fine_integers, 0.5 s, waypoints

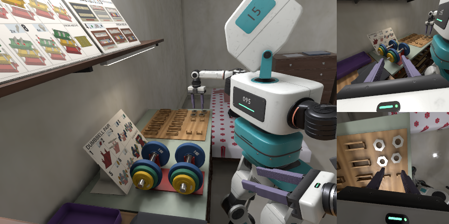R 78 -665 106, -2 3 -100, -70 72 3, 60. L 325 285 285, 36 -88 -30, -93 -38 0, 64. Base. Camera 638 640 695, -22 -89 -40, -96 28 -10
7762,-66546,10645,11789,-29045,-531,5990,32471,28523,28473,17547,-11751,12807,6381,0,0,0

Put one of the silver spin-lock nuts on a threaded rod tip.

-234,-73393,8161,11093,-29391,-81,5990,32478,28507,28478,17554,-11754,12802,6381,4,2,4
